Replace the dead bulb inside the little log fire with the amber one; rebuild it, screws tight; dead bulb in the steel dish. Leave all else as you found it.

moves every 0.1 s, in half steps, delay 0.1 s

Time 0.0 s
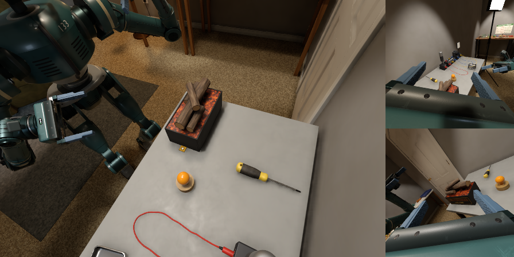C556 R414596336595507529524542412110e312648329 L459553400519509402407534485110e461618478

hold
B503499504
B510496516
B519493531
B529490546
B536487558
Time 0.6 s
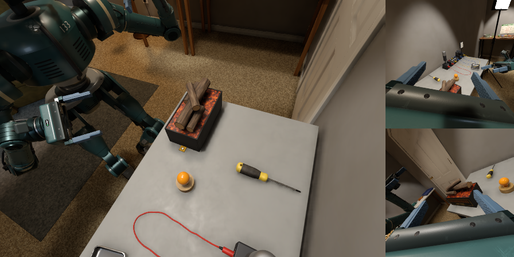C556 R427596334592507539532542415110e323648320 L465553403529509405409534476110e459618480

B542485568
B545485572
B547485574
B546485572
B541486566
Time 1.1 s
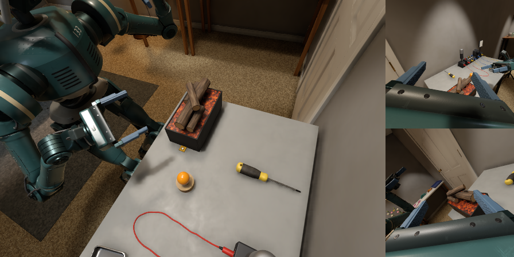C556 R457596335580507559552542425110e363648296 L478553411550509414417534455110e453618485

B534488556
B527490545
B518493530
B509497514
hold
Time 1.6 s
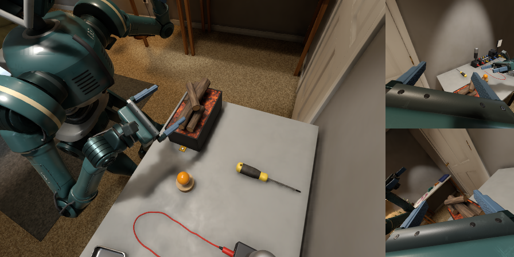C556 R475596340571507570562542434110e388648287 L484553418562509422425534444110e450618487

hold
hold
hold
hold
L520524465507508513481
L538550432514516525464
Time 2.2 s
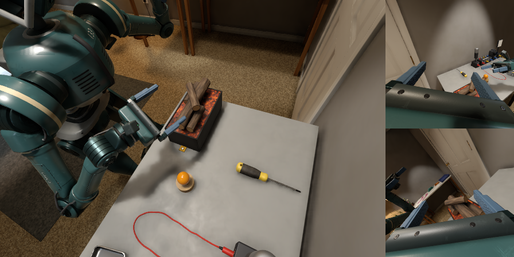C556 R474596340571507570562542433110e387648287 L485554415560513421422533446106e450617488

L531570415517518529500
L509578412516518526460e527494478
L491582412516516526468e532504469
L482586412516516526470e531508462
L481586416517516527500e533510458
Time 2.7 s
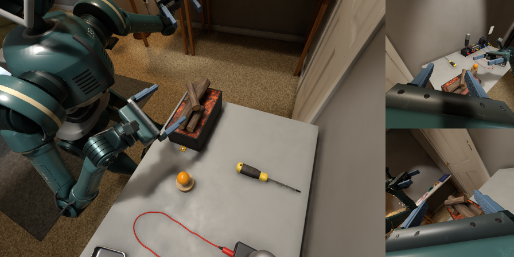C556 R474596340571507570562542433110e387648287 L488575392541538417409518463062e458615482

L482586418518518530500e535512446
L490586420518516530500
L497584424517514524500
L502582440512508515500
L503572459505504507500
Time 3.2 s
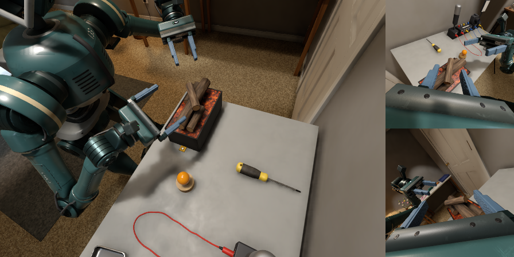C556 R474596340571507570562542433110e387648287 L486595374520556420403502477050e464619469

L502544479
hold
hold
hold
hold
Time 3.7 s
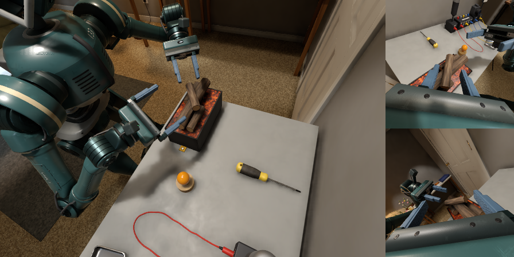C556 R474596340571507570562542433110e387648287 L486603370519557420403500478050e463622468

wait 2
L505520487
L508538472
L508544468
L506540471500498500500
L505534478
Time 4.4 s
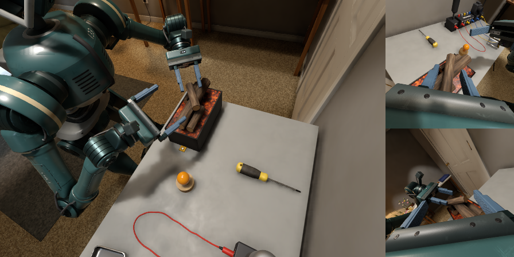C556 R474596340571507570562542433110e387648287 L488612363519557420403500477050e461626464

L505528482
L503516490
hold
hold
L499500502500500500460
L500500500500500500460
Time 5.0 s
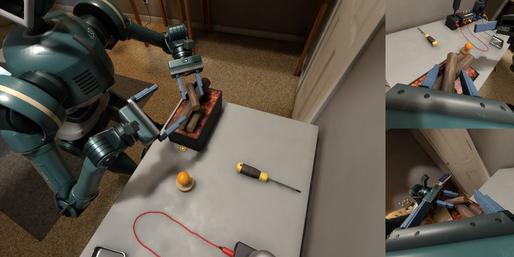C556 R474596340571507570562542433110e387648287 L489615361519557420403500477049e460628463

L500500500500500500460
L500500500500500500460
hold
hold
hold
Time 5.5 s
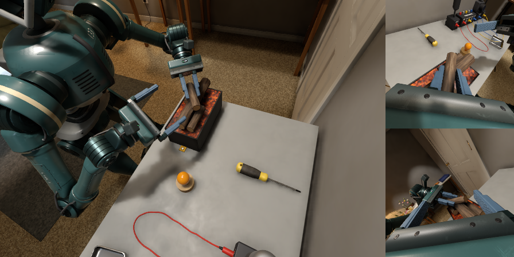C556 R474596340571507570562542433110e387648287 L489615361519557420403500477027e460628463

hold
L500490500
L500480500
L500466500
L504458500500498500500
L527456491504488502500
L556462484507474504500
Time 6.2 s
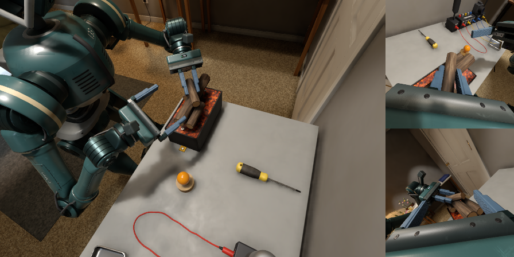C556 R474596340571507570562542433110e387648287 L489608361520558421403500475027e466623460

L583480475507458504500
L601498474509446505500
L609506476507442504500
L609504477504442500500
L607502481503442499500
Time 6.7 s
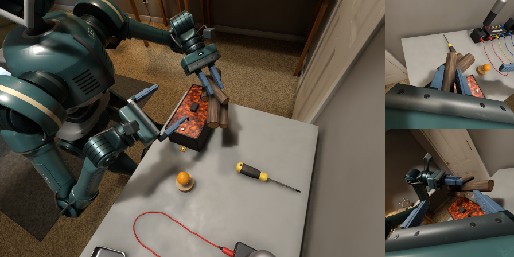C556 R474596340571507570562542433110e387648287 L514605355547564440422499438027e474616444

L607498481502440496500
L603498484499440493500e521458439
L598502485496440491500e522442453
L597514487495442488500e519434454
L594534488497444489500e513436444
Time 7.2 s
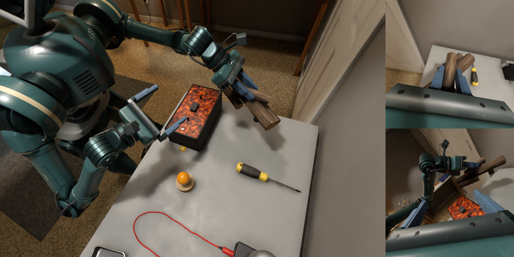C556 R474596340571507570562542433110e387648287 L540605350574561473465500406027e480603429

L577564490497456492500e506454449
L556586493497470496500e500474457
L538594497498482499500e497490467
L522588496500488500500e493498474
L510576498e497498485
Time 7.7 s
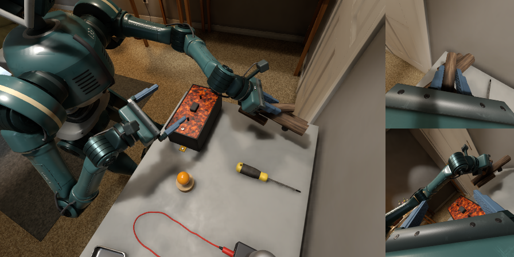C556 R474596340571507570562542433110e387648287 L557624348582557496496500400027e480596418

L502564501e500498491
L501538503e501496498
hold
L498500499
hold
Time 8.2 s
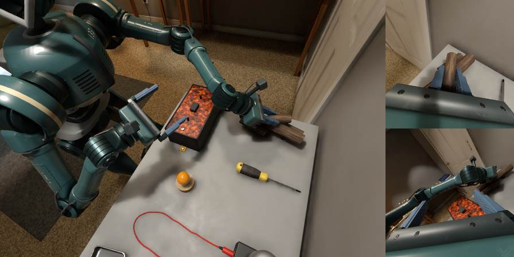C556 R474596340571507570562542433110e387648287 L558635348582557498497500400027e480596417

hold
hold
L500502500
L500506500
L500508500e501492498
L500508500e503490495
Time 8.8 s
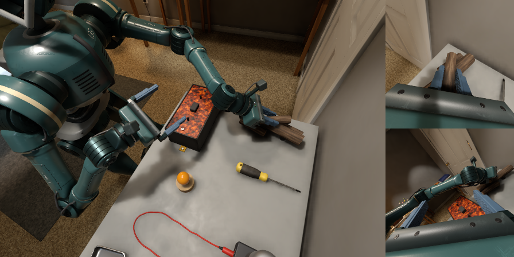C556 R474596340571507570562542433110e387648287 L558637348582558498497500400027e480596416

L500508500e502490496
L498510499e501494498
R500500500 L500500500500500500500
hold
hold
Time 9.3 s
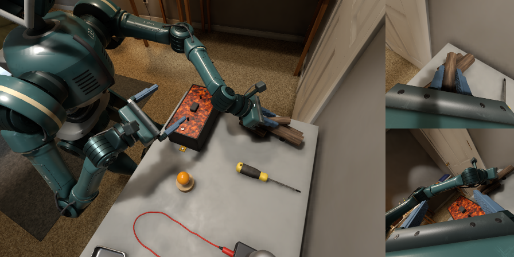C556 R474596340571507570562542433110e387648287 L558637348582557497497500400027e480594416

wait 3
L499500502500500500522
hold
hold
L498500499502500501500
hold
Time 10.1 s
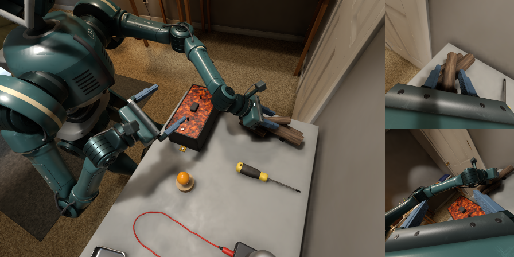C556 R474596340571507570562542433110e387648287 L557637348582557498497500400049e480594416

L491478500
L478448500e510462516
L461428502501508503500e516446535
L447428502503518508503e514448555
L436440503506534514500e513458565
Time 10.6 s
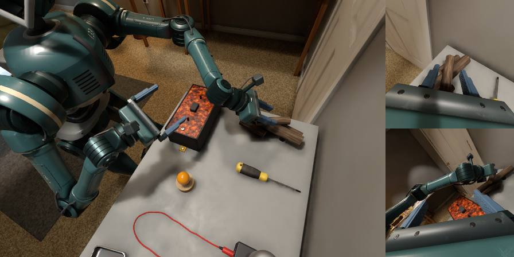C556 R474596340571507570562542433110e387649287 L551626348581558495493501400049e483585423

L425452502509548518500e510464577
L416458501509558518500e506472584
L411460501507562517503e498476582
L409458502504562513500e494480580
L405456505501564512500e491480574
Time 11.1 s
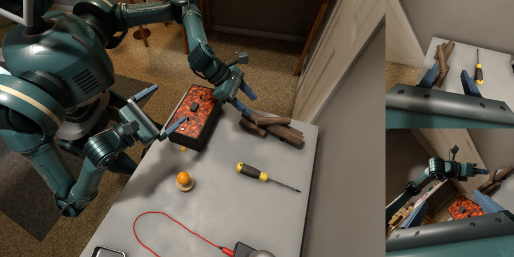C556 R474596340571507570562542433110e387648287 L530614349563570465449503414055e483577444

L402450506500564509500
L401446508497564505500
L401444509494564503500
L399442513490564502503
L398438515487562500500
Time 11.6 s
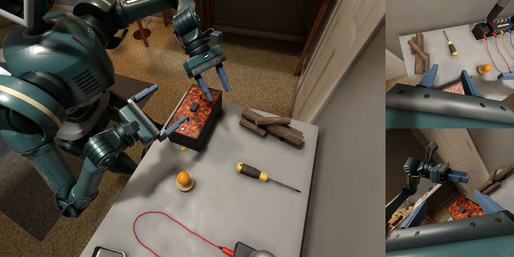C556 R474596340571507570562542433110e387648287 L502598351527570434408498461055e479574461

R500500500500500500490 L396434518483562498500
R526512493495506509500 L398432524481560497500
R566530480488514523482 L397428525478560495500
R597544469480520535500 L425446519482544495500
R608550461477526540485 L466474509492522498500
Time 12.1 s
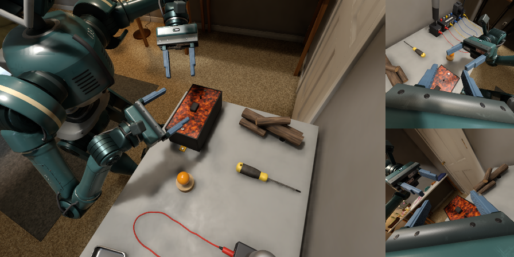C556 R483600337574519565553544427088e398645284 L477583356494559420400500508058e475578471

R609550455477528540500 L493494501497506501500
R606548451477530540485
R603546450475532539500 L500500500
R596542449476532537488e591448516
R593538447475532535500
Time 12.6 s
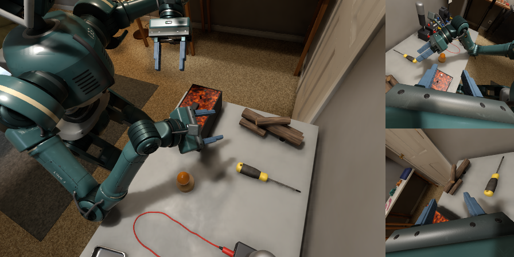C556 R511613325574556537515540409060e422632284 L475581357490558419401501513058e475578471

R589536445475534535500
R588532444475536535500
R583530444475534535500e578418527
R578526446474534532500e570404521
R571524446475534527500e564396524
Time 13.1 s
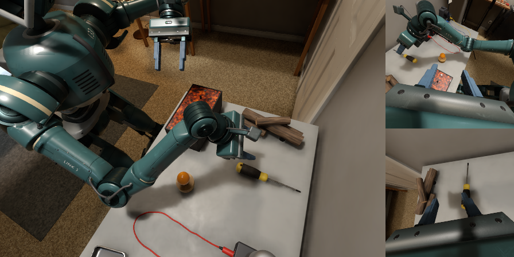C556 R534622311557582502477518404055e443612290 L475581357490558419401501513058e475579471

R559532452477530522500e551412533
R539556468485520515500e531446527
R521566482492510507500
R508542493
R502514501500500500500
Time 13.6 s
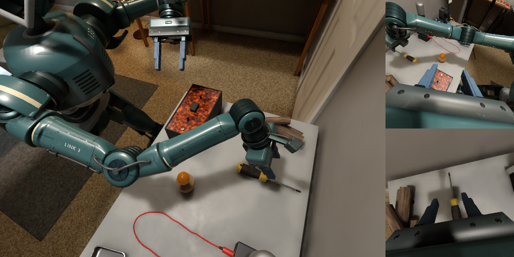C556 R545634302543588480458500409055e450600296 L475581357490558419401501513058e475578471

R499500502500500500500
hold
hold
hold
hold
R492526503
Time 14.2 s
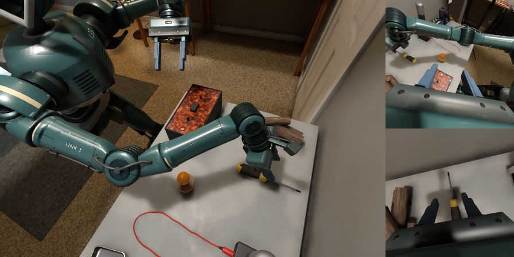C556 R545634302543588480458500409055e450600296 L475581357490558419401501513058e475579471

R485552503500502500500
R483564502
R487558504500502500500
R490552502
R496544500
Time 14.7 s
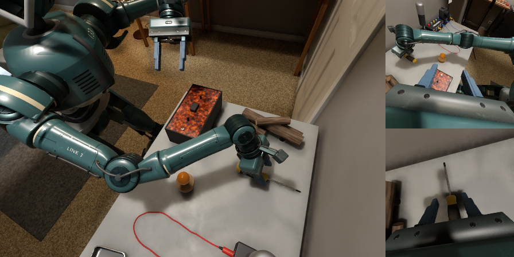C556 R541649303542588479457500410055e447608294 L475581357490558419401501513058e475579471

R498534499
R502522501
R500512500
R500504500
hold
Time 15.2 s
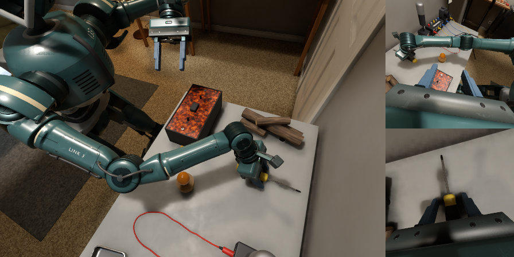C556 R541653303542588480457500410055e446610295 L475581357490558419401501513058e475578471

R500498500500500500460
R500500500500500500460
R500500500500500500460
R500500500500500500460
hold
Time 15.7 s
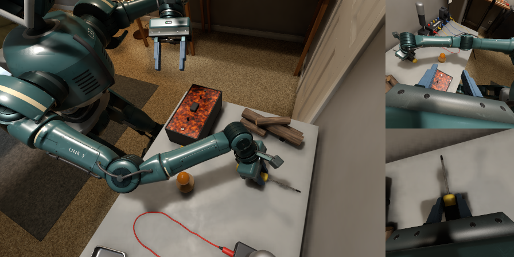C556 R541653303542588479457500410027e446610295 L475581357490558419401501513058e475579471

hold
hold
hold
R499464502 L501500498502502501500
R496428503502502501500 L503504495
R480412508508512502500 L499514479
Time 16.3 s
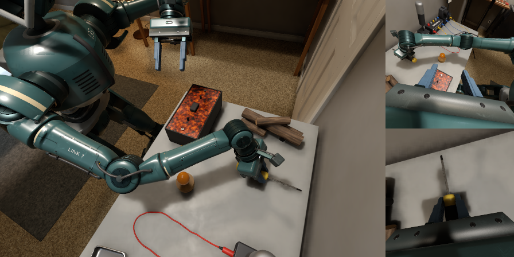C556 R541644303542589480455501410026e447607294 L476582356489558419401500514058e476578470

R457418518514522503500 L497524467
R429432528521534507500 L496520473
R407442535528544510500e483494464
R397448541530548511500e480484456
R397448541528550512500e484472458
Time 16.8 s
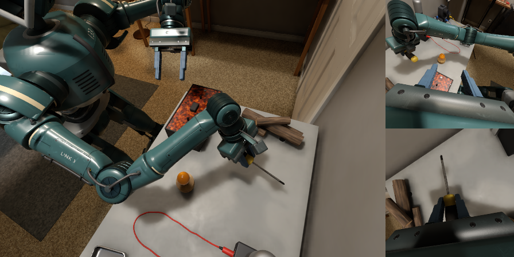C556 R522628311532594487431514429026e443604285 L475585352489558419401500514058e477580466

R397450541527550514500e486464461
R397448543526552516500e489458465
R397446541523552516500e490454468
R399446542522552518500e491448470
R397444541519552519500e490442472
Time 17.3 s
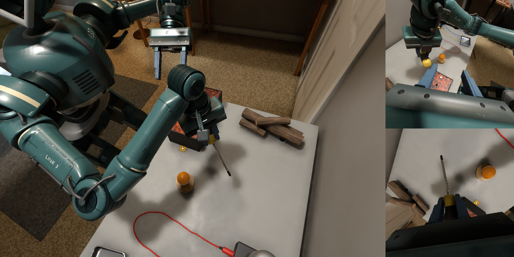C556 R496614322516599496405515471026e440593276 L475585352489558419401500514058e477580466

R397444541518552521500e487436473
R399444542517552520500e484430474
R406446539514548521500e482430477 Le502500501
R438464524509532514500e487452486
R478488509 Le499496502
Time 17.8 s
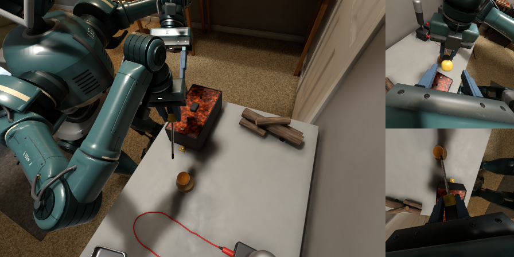C556 R472601331502600505401501513026e436577270 L475585352489558419401500514058e477580466

hold
hold
R499500502
hold
hold
hold
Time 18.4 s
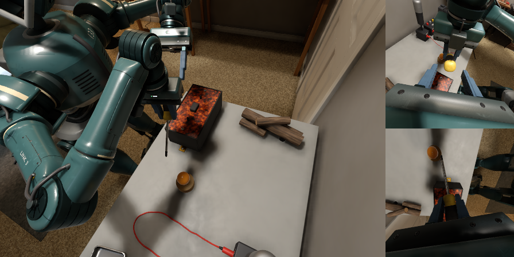C556 R472601331501600506401500513026e436577270 L475585352489558419401500514058e477579467

L498510483
L495520466498498499500
L494528459
L494530459
L494530459
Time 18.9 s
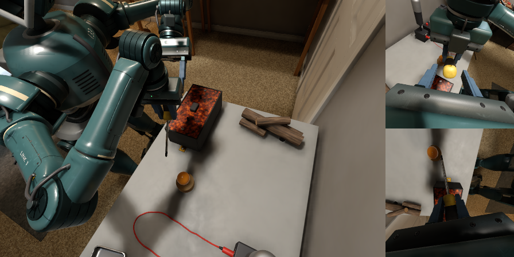C556 R472601331501600506401500513026e436577270 L474590344490558419401500513058e480581461

L493528461
L496522469
L497514480
L498508490
hold
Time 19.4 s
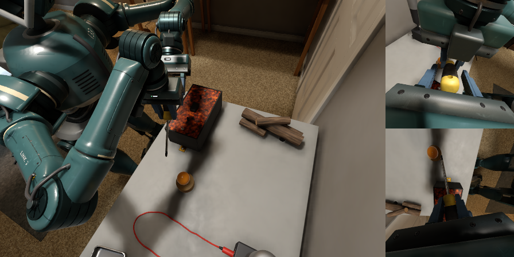C556 R472601331501600506401500513026e436577270 L473595337490558419401500513058e481582454

hold
L500498500500500500460
L500498500500500500460
L500500500500500500460
L500500500500500500460
L500500500500500500462
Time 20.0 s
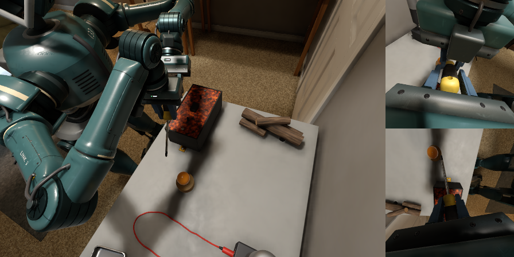C556 R472601331501600506401500513026e436577270 L473595337490558419401500513034e481582454

hold
hold
hold
R500500500500500500523
hold
hold
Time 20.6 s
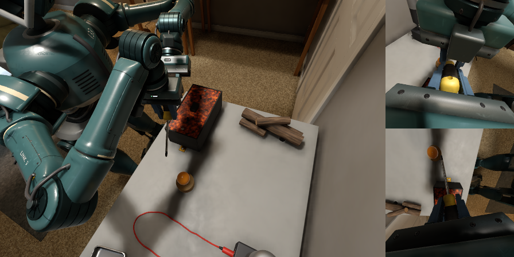C556 R472601331501600506401500513041e436577270 L473595337490558419401500513033e481582454

hold
hold
hold
R499480493e492476494
R498446478e480440487
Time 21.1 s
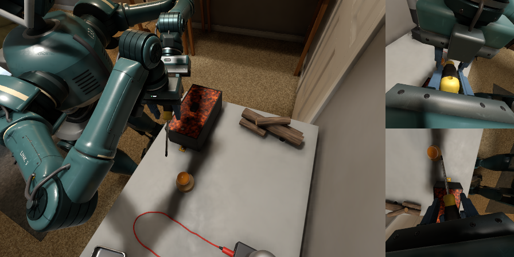C556 R472600331501600506401500513049e436576269 L473595337490558419401500513033e481582454

R495424466504490497500e464424479
R491426457508472493500e449436469
R488448453513446484500e434458459 L502498501505514482500
R487482455519422476500e427500449 L505494503516536452500
R485506459520406470500e427536446 L505488503523554433500
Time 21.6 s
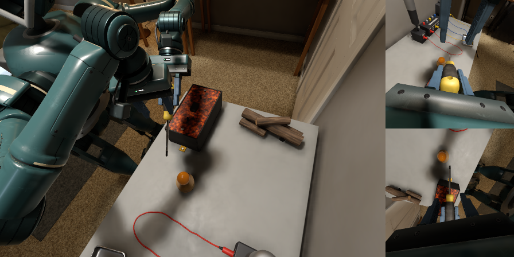C556 R470585320508598516403511478049e421563260 L474595337490563423404515525033e482580452

R485516459518400462500e426550451 L505486503528564429500
R486516461514402455497 L506488505528570433500
R484514460512404450500 L508486506528574438500
R484514460509408448500 L506486505528578442500
R484512460505410442500 L506486505528582447500
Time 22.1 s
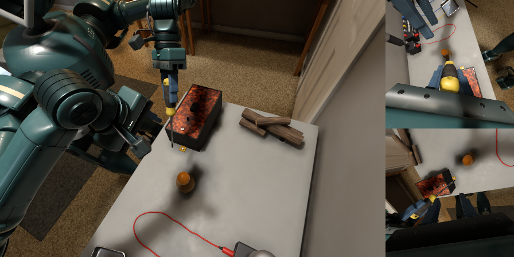C556 R466589310521589541465546418046e400576249 L475591339493585448459545580033e483567438

R483508459504414437500 L506486505528582454500
R484506458501420433500 L506486505529584461500
R484506458497424431500 L506484505529586466500
R483504459496428430500 L506484505528584472500
R484502458495432427500 L507486508530584477500
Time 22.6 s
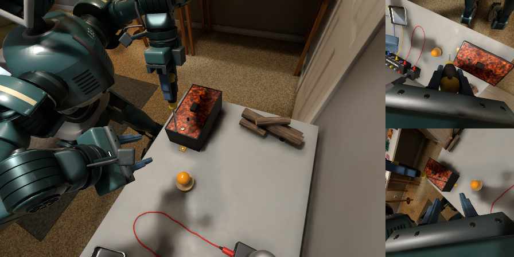C556 R461591299533572561553539425046e377580246 L477587340497597477540522589033e480559424

R482500457494438425500 L505492507531584484500e479470449
R484500458493446427500 L506500505529580488500e476462456
R489500474494466452500 L504518505520556492500e485480477
R497500489497486480500 L504536502509530496500
L502532501503510499500
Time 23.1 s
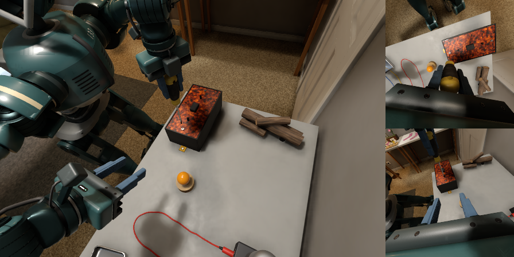C556 R458591291539557572588500452046e364577248 L478591341500600500584500554033e476554414

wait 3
L500500500
hold
hold
L497510496
L497520494
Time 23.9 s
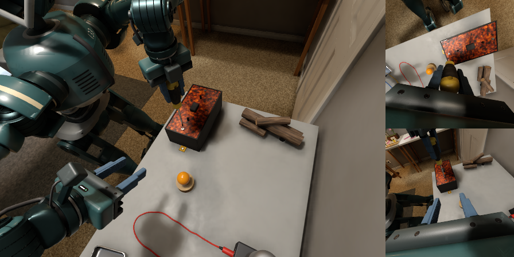C556 R458591291539557572588501452046e364577248 L478592341500600500584500554033e476555414

L497518494
L499508497
L500508500
L500510500
L501508498
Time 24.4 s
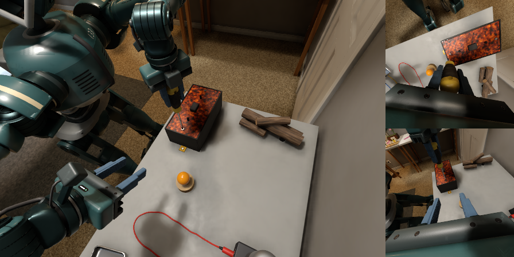C556 R458591291539557572588501452046e364577248 L477595341500600500584500554033e477556414

L501508498
hold
hold
hold
L500506500498452499500
L499504502500404500500
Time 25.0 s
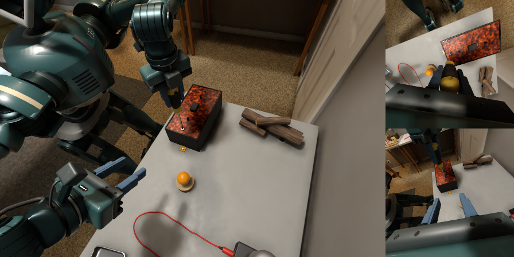C556 R458591291539557572588501452046e364577248 L477595341500600500577500564033e477556414

R500500500 L501504503500384500500
L499502502500380500500
L499502502500380500500e494478503
L500502500500380500500
L500502500500382500500
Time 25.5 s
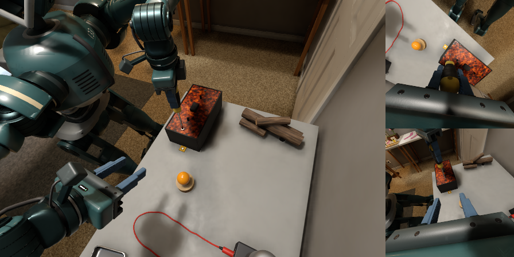C556 R458591291539557572588501452046e364577248 L477596341500600500470500595033e475551415

L500502500500382500500
L498502499500380500500
L498502499500380500500e488474501
L498502499500382500500
L498502499500380500500
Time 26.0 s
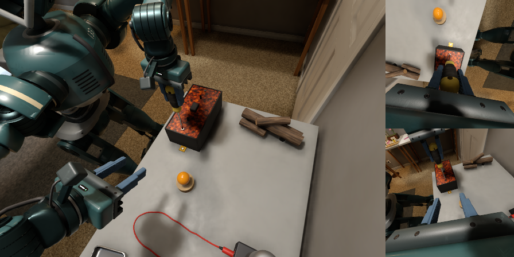C556 R458591291539557572588501452046e364577248 L477596341500600500402500519033e473545416

L498502499500380500500
L498502499500380500500
L500502500500382500500e481472497
L501502498500382500500
L501502498500380500500
